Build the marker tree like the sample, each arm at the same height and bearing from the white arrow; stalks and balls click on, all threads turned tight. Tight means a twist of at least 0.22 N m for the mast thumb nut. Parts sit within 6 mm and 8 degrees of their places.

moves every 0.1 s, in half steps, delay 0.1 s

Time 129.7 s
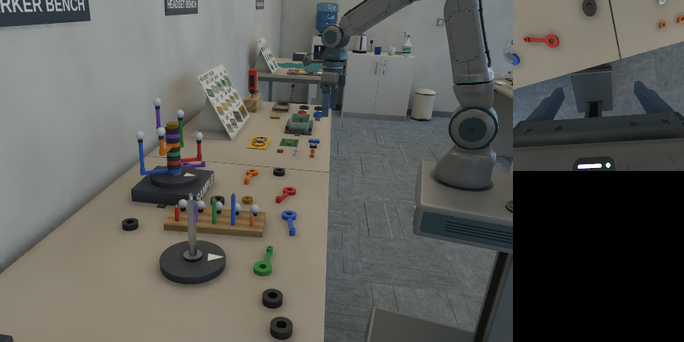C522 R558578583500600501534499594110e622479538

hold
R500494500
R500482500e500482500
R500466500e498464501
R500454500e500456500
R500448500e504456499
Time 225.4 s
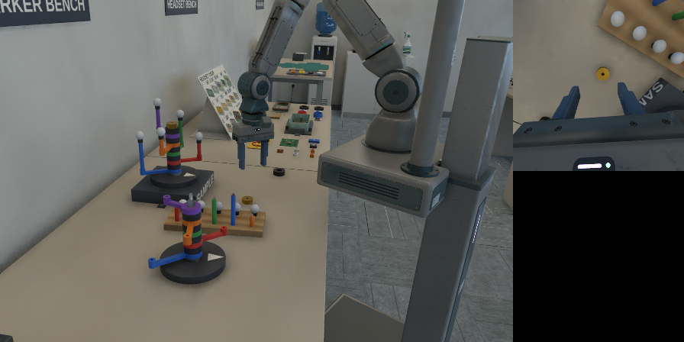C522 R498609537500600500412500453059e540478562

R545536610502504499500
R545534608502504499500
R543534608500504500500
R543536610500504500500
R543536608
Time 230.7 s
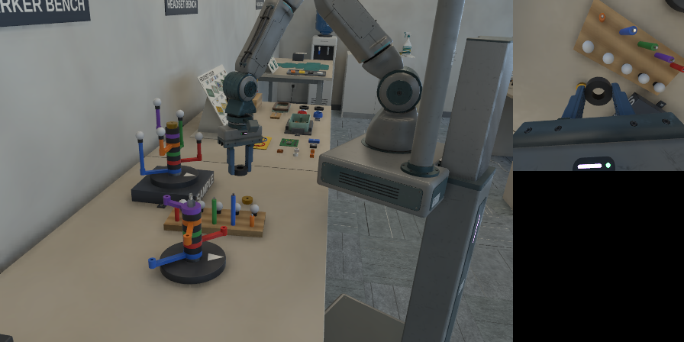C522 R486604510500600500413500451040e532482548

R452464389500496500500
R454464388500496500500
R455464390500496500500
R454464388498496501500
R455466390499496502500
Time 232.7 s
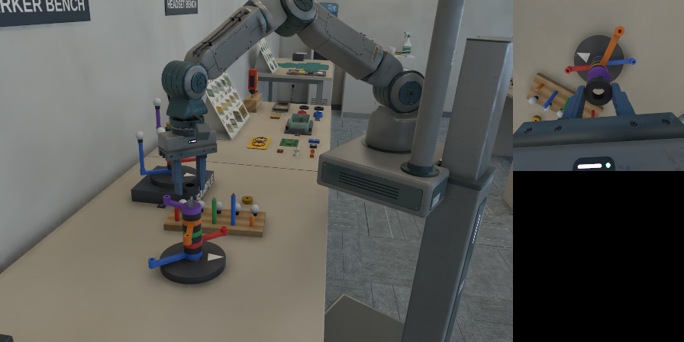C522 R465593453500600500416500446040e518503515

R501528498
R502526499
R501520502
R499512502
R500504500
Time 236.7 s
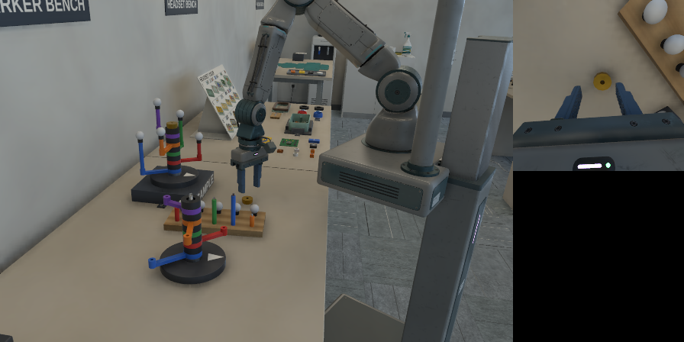C522 R495628536500600500431499428053e526491562

hold
R497506497
R494516495
R494528493
R496538493
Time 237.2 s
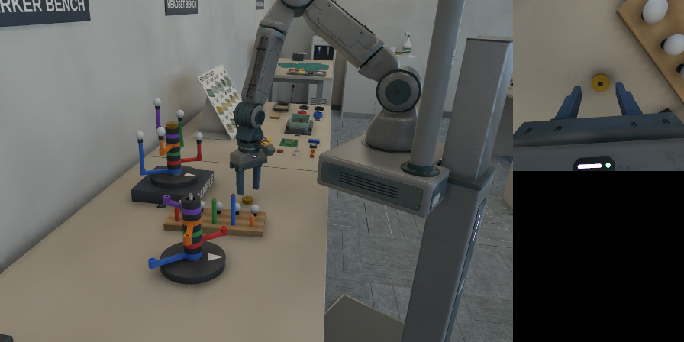C522 R494631535500600500431500428053e524494560

R497534497
R499524498
R500510500
hold
hold
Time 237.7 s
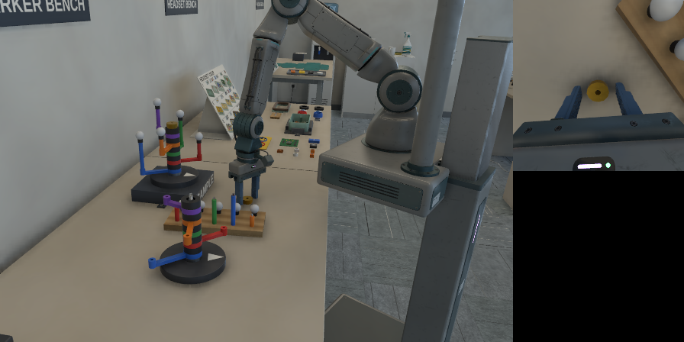C522 R494637535500600500431500428053e520498558

R501500502502500499460
R501500502502500499460
R500500500500500500462
hold
hold
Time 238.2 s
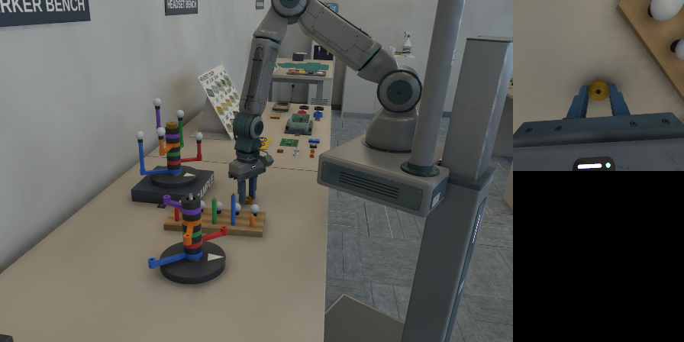C522 R494637535500600500431500428031e520498558

hold
R500492500
R499482496
R495464485500496500500
R491448471500490500500
R485434450500484500500
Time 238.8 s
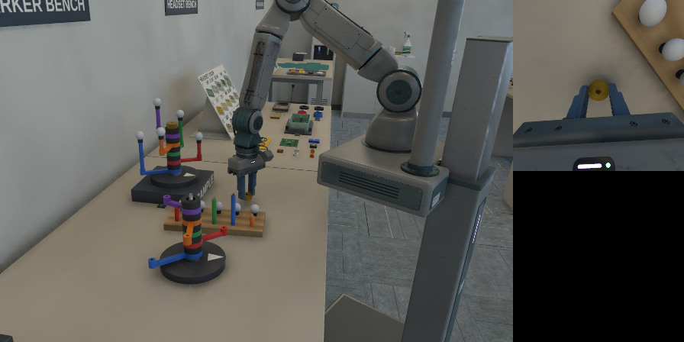C522 R493629531500600500433500425031e524493559

R479428431500480500500
R475428416499476498500
R470428407499474498500
R469430403498472501500
R470434400498472501500
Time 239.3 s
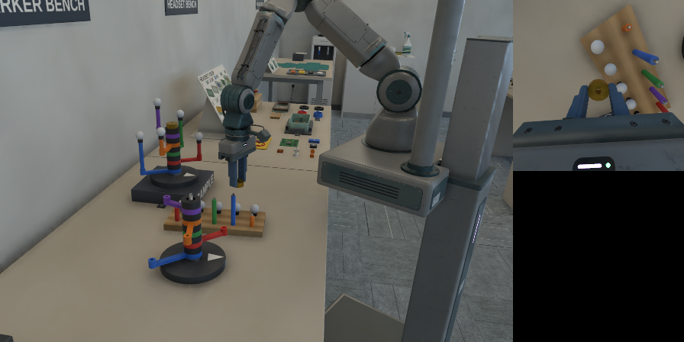C522 R486610509500600500452500412031e527488554

R470438398500470500500
R467442397500470500500
R467446395500470500500
R466448393498470501500
R467452391498470501500
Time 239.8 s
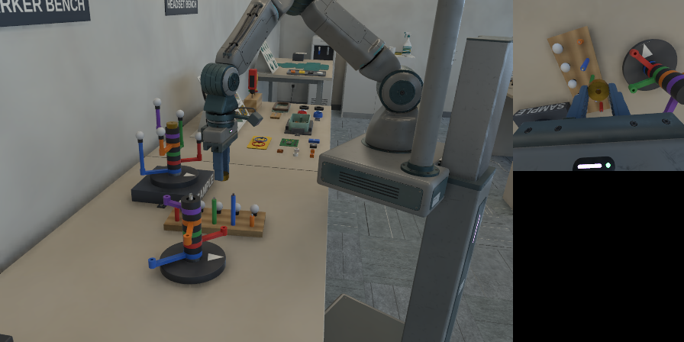C522 R477594480500600500479500402031e522492541

R467458391500470500500
R470468398500470500500
R474478412499474502500
R481492437499482502500
R489500462500488500500
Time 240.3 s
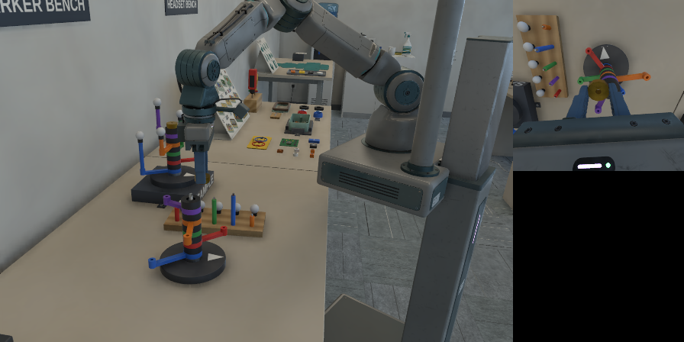C522 R470586456500600500502500400031e518500526

R493506483
R497506497
R501504502
hold
hold
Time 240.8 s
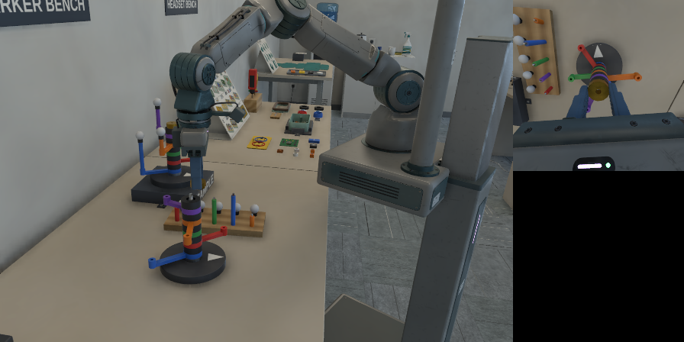C522 R469588453500600500505500400031e516504522

hold
R498500499
R491502498
R485508498
R481510499
R485512500
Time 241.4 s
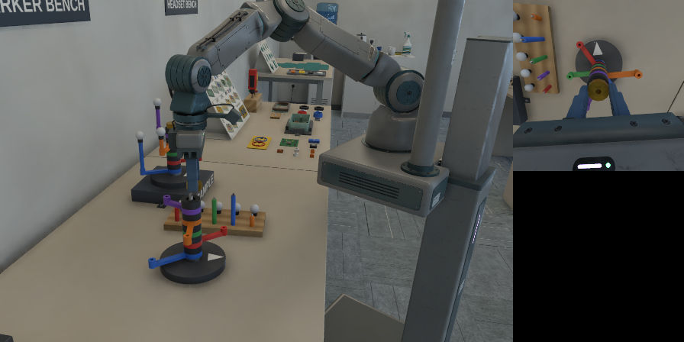C522 R466589453500600500505500400031e515506521

R492512500
R496512501499500502500
R498512501
R500510500
R500512500
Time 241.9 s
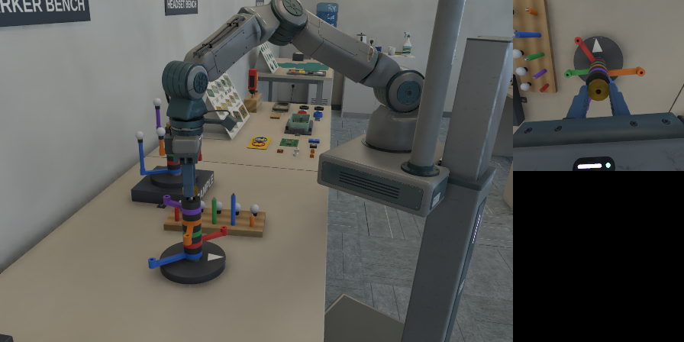C522 R465592453500600500505500400031e514508520

R500506500
R500500500500500500500
hold
hold
R498500501500524500500
R498500501500550500500
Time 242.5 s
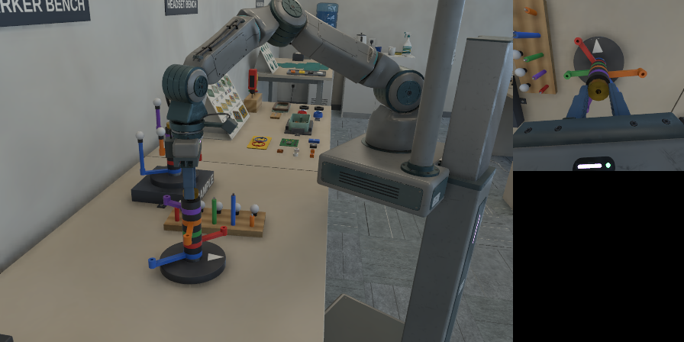C522 R465593453500600500498500400031e514508520

R498500501500580500500
R498500499501602502500
R498500499502614501500
R498502499502616501500
R498502499502616501500e513488481
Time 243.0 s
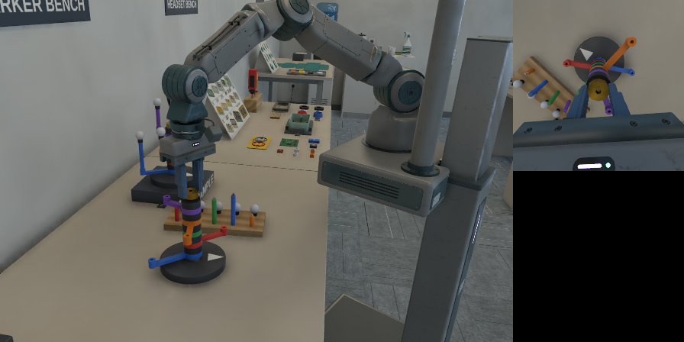C522 R465593453500600500420500440031e518503515

R498502499502616501500
R496502499501616502500
R496502499501616502500
R496502499501616502500
R494502500501616502500
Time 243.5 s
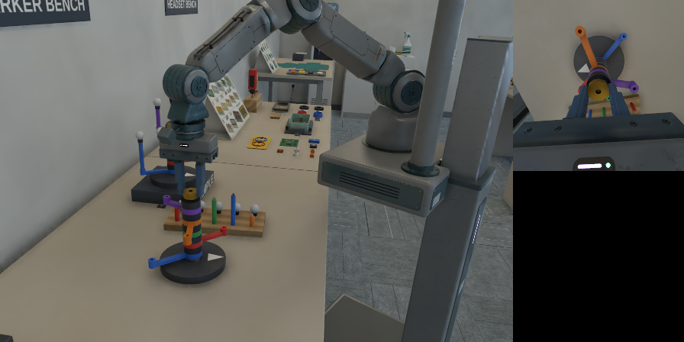C522 R465593453500600500409500542031e522500510

R494502500502616501500
R494502500502616501500
R492502500501616502500
R492502500501616502500
R492502500501616502500
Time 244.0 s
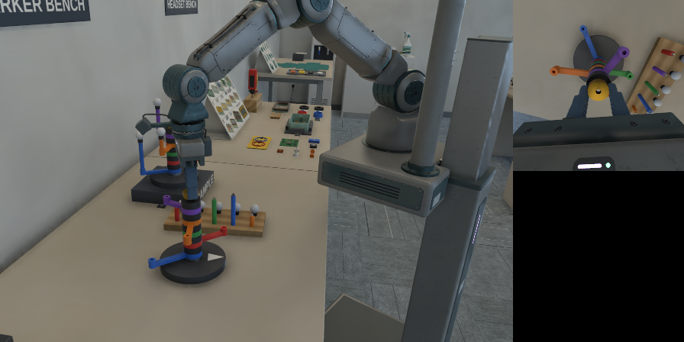C522 R466593452501600500494500600031e527497503

R492502502503616503500
R492502502503616503500
R491502505502618501500
R491502505502618501500
R491502505502616501500
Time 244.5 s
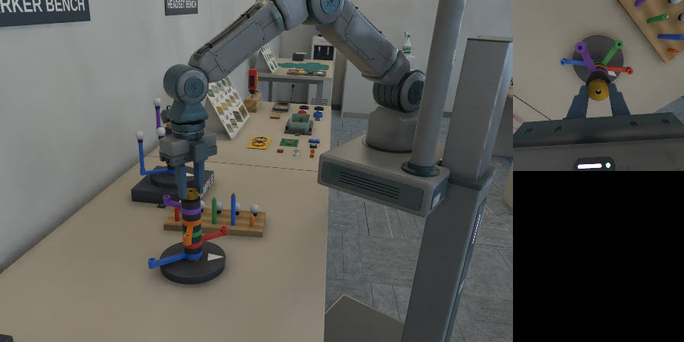C522 R466593452501600499585500552031e532496495

R491502505502616501500
R492502507504616501500
R492502507504616501500
R492500507502608501500
R493500506502568501500
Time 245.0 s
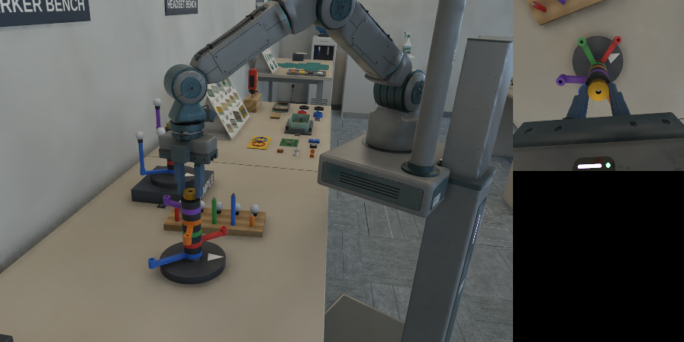C522 R466594452501600499588499452031e536497488

R493500506502526501500
hold
R493500504
R493500504501498502511
R497500503501478502500
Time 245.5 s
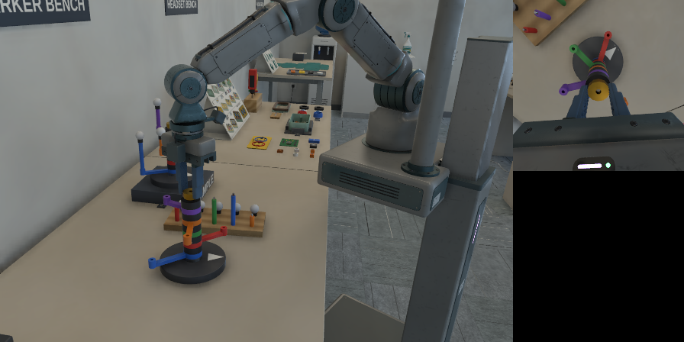C522 R465594452500600499582500443041e537497487

R504502499500452500500
R507500496500420500500
R504498499500396500500
R500500500500386500500
R500500500500382500500
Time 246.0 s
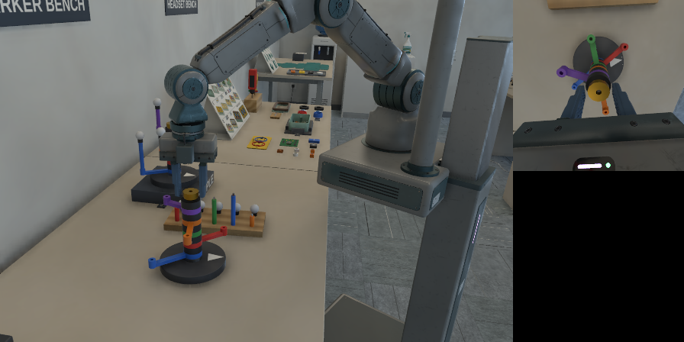C522 R465594452500600500599500517042e534496492

R500498500500382500500
R500498500499384498500
R499500502499384498500
R499502502500382500500
R501500502498382501500
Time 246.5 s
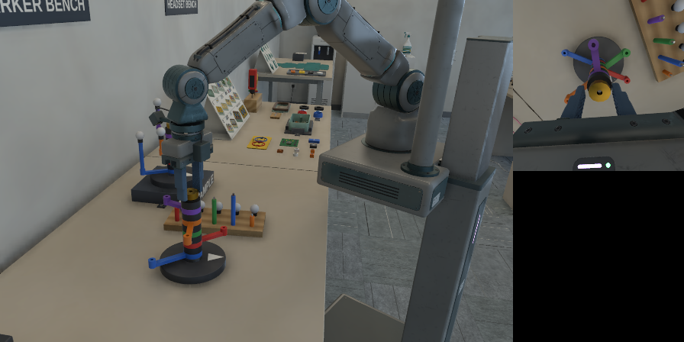C522 R465594452500600500528500596042e529497499

R502500501499384498500
R500500500499384498500
R500500500499384498500
R501500502500382500500e478512532
R500500500498382501500
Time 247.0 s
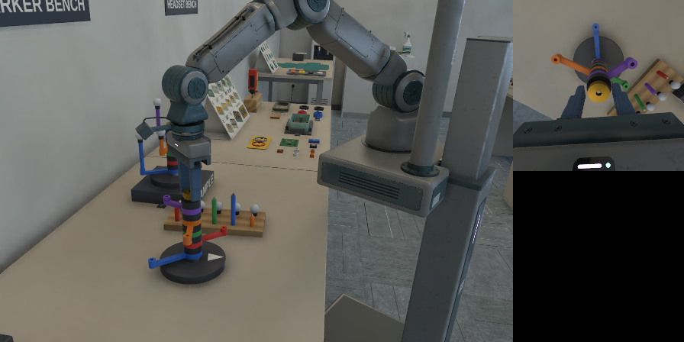C522 R465594452500600500427499568042e523499507

R500500500498384499500
R500500500499384498500
R500500500500382500500
R500500500498382501500
R501500502500384500500
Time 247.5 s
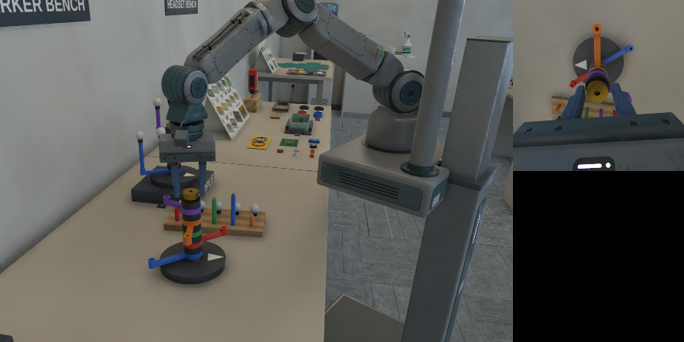C522 R465594452500600500406500465042e518503514

R501498502500384500500
R500500500499384498500
R500500500499382498500
R500500500498382501500
R500500500498392501500
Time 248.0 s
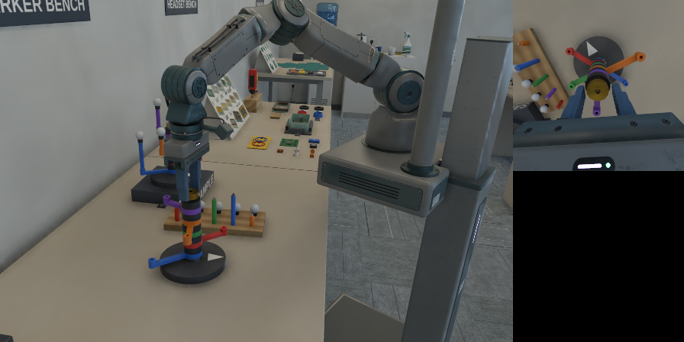C522 R465594453500600500489500401042e514508519

R501498502500432500500
R500500500
hold
hold
R501500502500524500460
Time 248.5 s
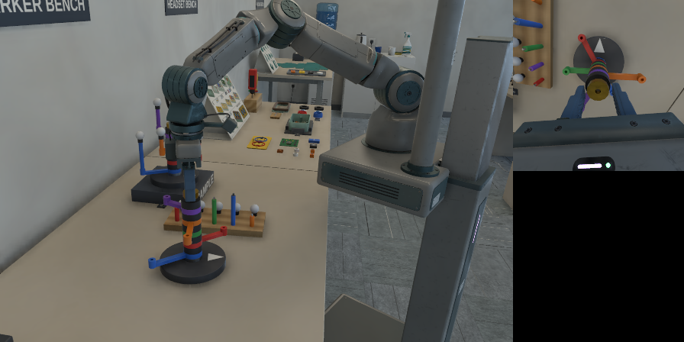C522 R465594453500600501519501402042e513509520

R501500502500550500460
R502498499500580500460
R502500499500604500490
R502500499500616500490e512484486
R502500499502618499490
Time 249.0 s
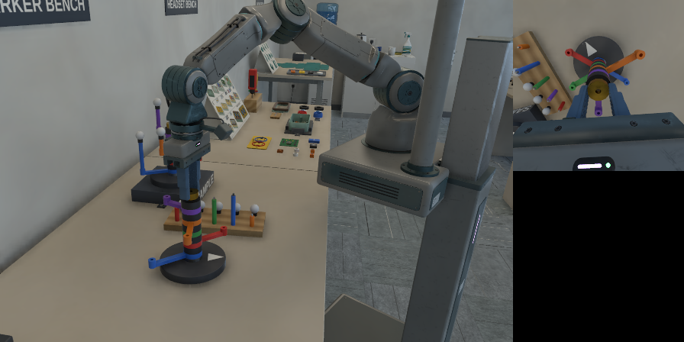C522 R465594453500600500443500418031e516506518

R501500498502616501500
R501500498502616501500
R499500496502618499500
R499500496500618500500
R499500496500618500500
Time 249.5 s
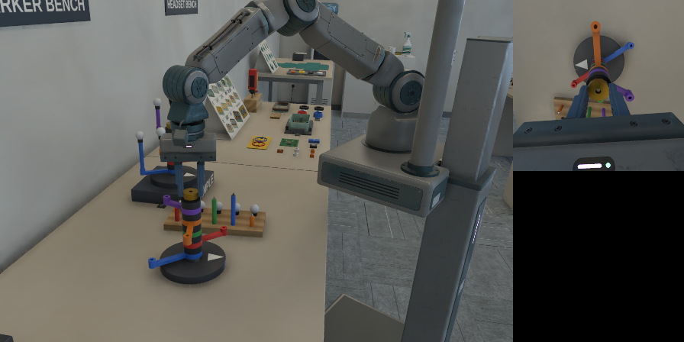C522 R465594453500600500401500513031e521501511

R497500497502618499500
R497500497502618501500
R497500497501618502500
R495500497501616502500
R495500497502616501500
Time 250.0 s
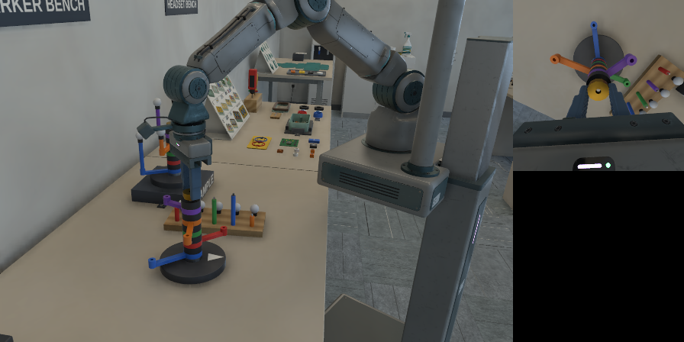C522 R466594453501600500467501595031e526498504

R495500497502618501500e516496476
R495500497503618503500
R496500499503618503500
R496500499502618501500
R496500501502618501500
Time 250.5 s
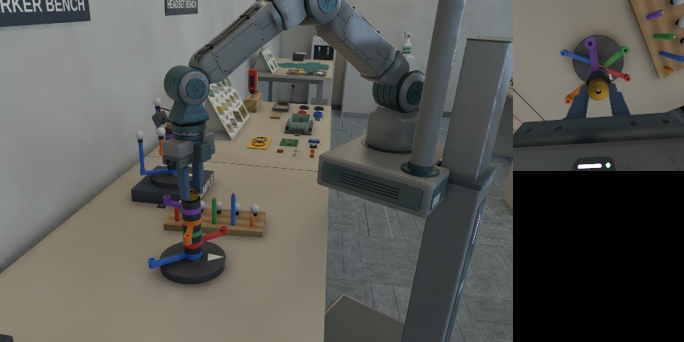C522 R466594452500600499570500571031e531496497

R496500501502616501500
R498500501502616501500
R499500502502618499500
R499500502502618499500
R501500502502610499500
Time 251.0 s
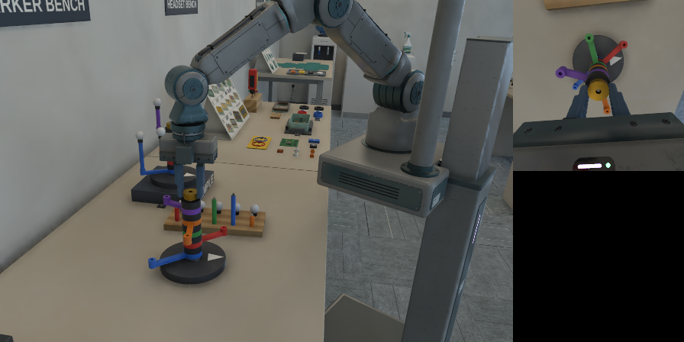C522 R466594452500600499595500469031e536497490

R501498502502568499500
R502498501502524499500
hold
hold
R501500502502476499511
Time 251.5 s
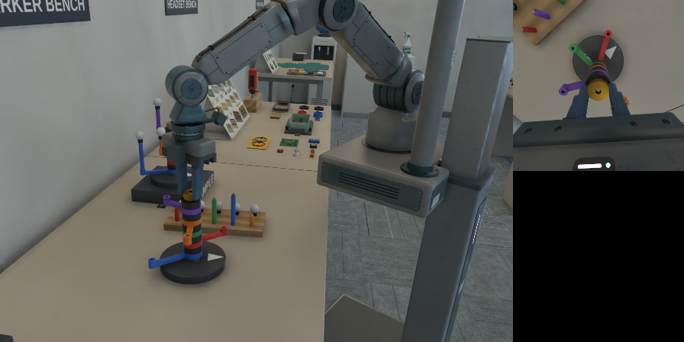C522 R465594452499600499581500442031e537497488

R501500502502448499500
R500500500502418499500
R500500500500396500500
R500500500499386498500
R501500502499382498500
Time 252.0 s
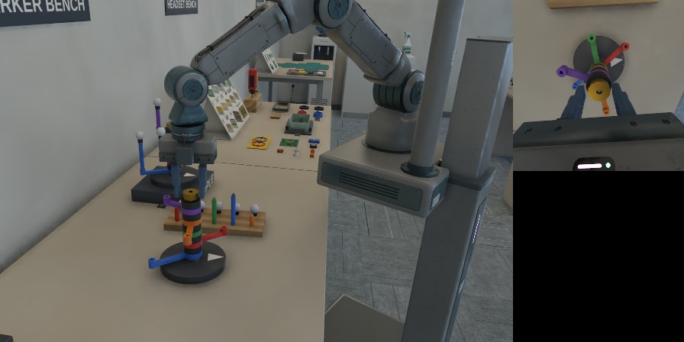C522 R465594452500600500599500517042e533497493

R501500502500382500500
R500500500500382500500
R500498500499384498500
R501500502499384498500
R501500502498382499500
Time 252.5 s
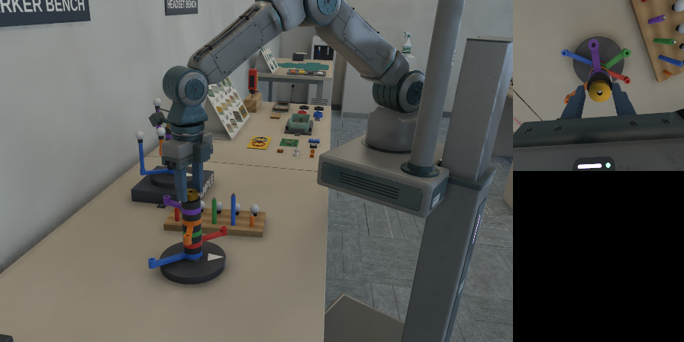C522 R465594452500600500529500596042e528497500

R500500500498382501500
R500500500500384500500
R500500500500384500500
R501500502499384498500
R501500502499382498500
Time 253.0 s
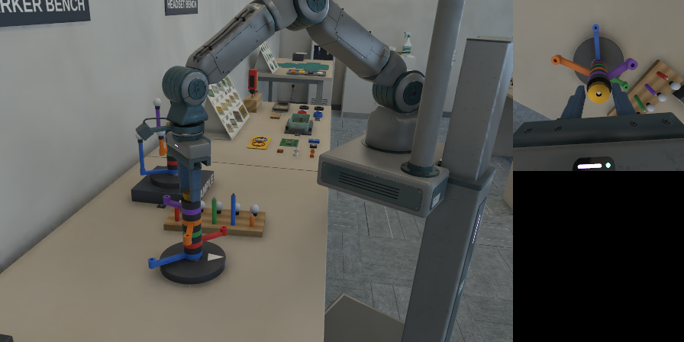C522 R465594452500600500427500569042e523499507

R500498500498382501500
R500500500498384501500
R501500502500384500500
R500500500499382498500
R502500499499382498500
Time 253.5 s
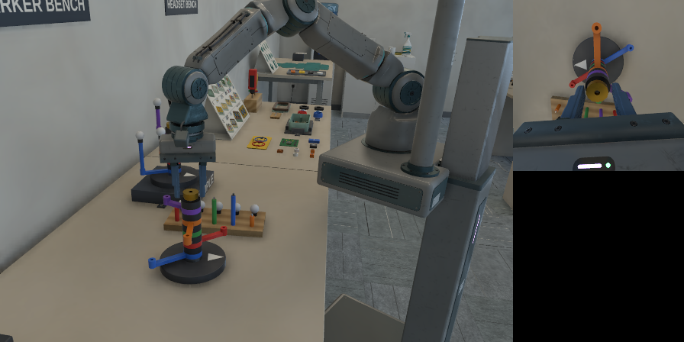C522 R465594452500600500403500476042e520502512

R501500502498384501500
R500498500498384501500e481520527
R500498500500382500500
R498500501500382500500
R501500502498392499500
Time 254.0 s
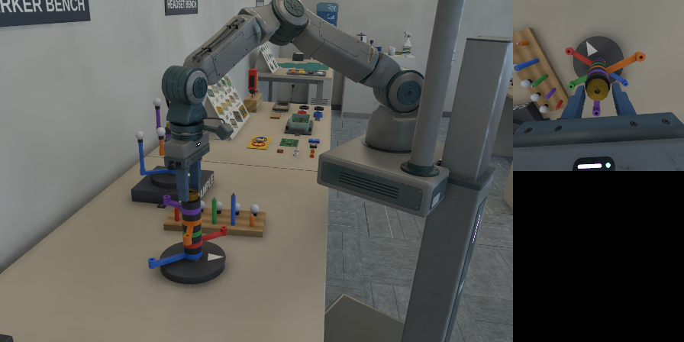C522 R465594453500600500489500401042e514508520

R501498502498432499500
R501500502500476500500
hold
R501500498
R500498500500504500460
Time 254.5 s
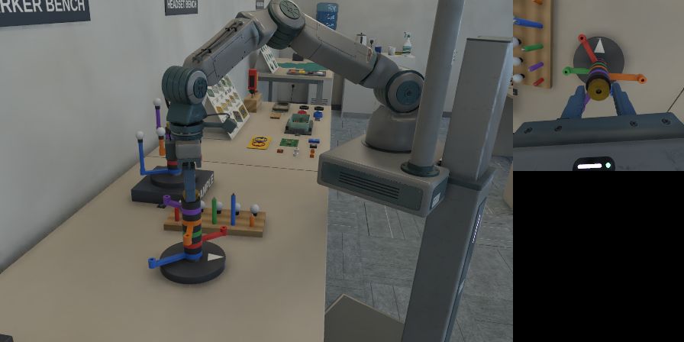C522 R465594453500600500519500402042e513510521

R500500500500524500460
R500500500500550500464
R500500500500580500500
R502500499501604502500
R502500499502614501500
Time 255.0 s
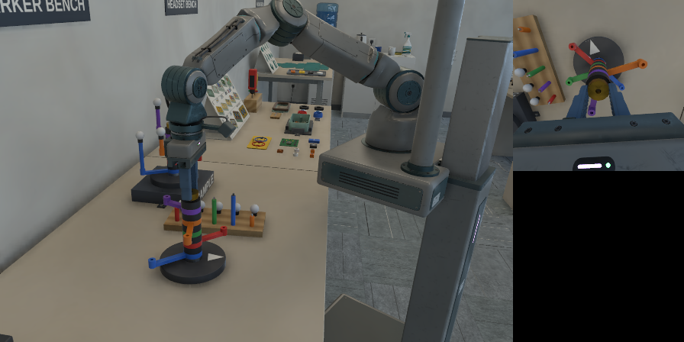C522 R465594453500600500463500407031e515506519

R501500498502618499500
R501502498502618499500e513488480
R499502496502618499500
R499502496502616499500
R499502496502616499500
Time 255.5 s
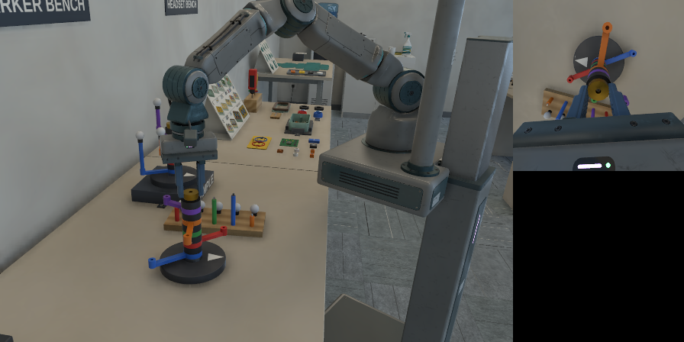C522 R465594453500600500400500491031e519502513

R497502497502618501500
R496502495501618502500
R496502495501618502500
R494502495501618502500
R494502495501618502500
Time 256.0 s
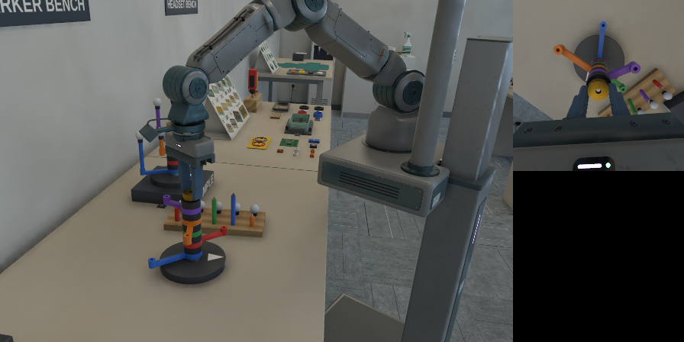C522 R466594453501600500448501585031e524499506

R494502495502618501500
R495502497502616501500
R495502497503616503500
R495502497503618503500
R495502497502618501500
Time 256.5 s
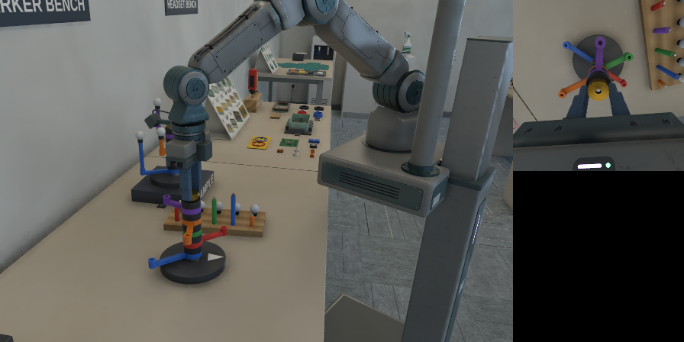C522 R466594452500600499553500585031e530497498

R496502499502618501500
R496502499502618501500
R496502499502616501500
R498502501502616501500
R498502501502618501500e514504477
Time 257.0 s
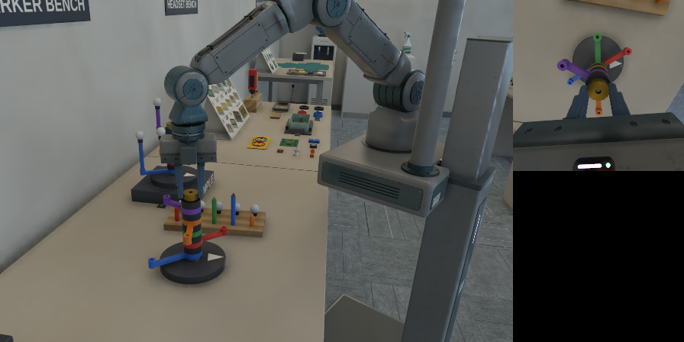C522 R466594452500600499600500492031e535497491

R498502501502610499500
R500502500500568500500
R500502500500524500500
hold
hold
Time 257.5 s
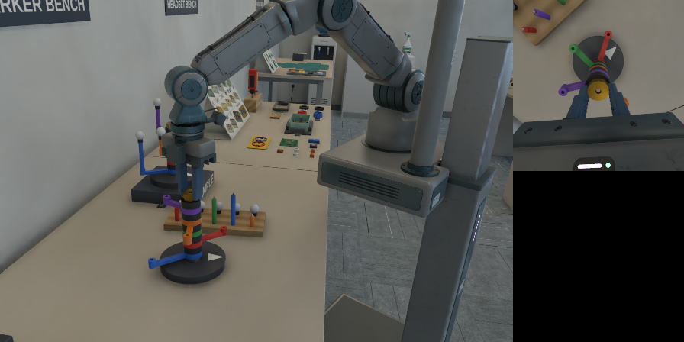C522 R465594452500600500582500442031e536497488

hold
R500502500500476500511
R500500500500448500500
R500500500500418500500
R501500502500396500500
R501500502500386500500
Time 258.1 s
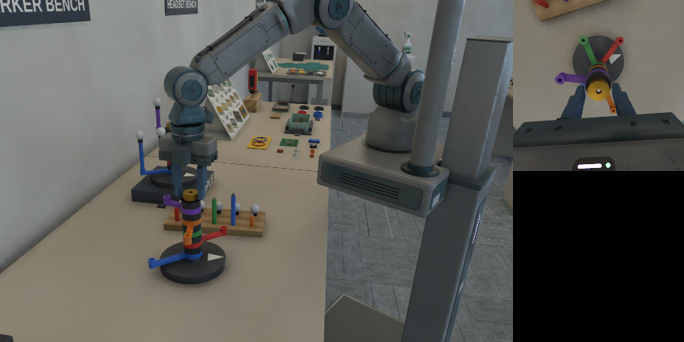C522 R465594452500600500600500495042e534497492

R501500502500382500500
R500498500500382500500
R500498500499384498500
R500500500499384498500
R501500502499382498500
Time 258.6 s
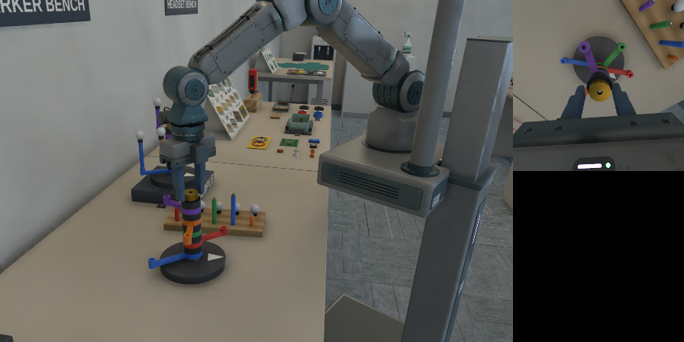C522 R465594452500600500549500587042e529497499

R501500502498382499500
R500500500498384501500
R500500500500384500500
R500500500500382500500
R501500502499382498500
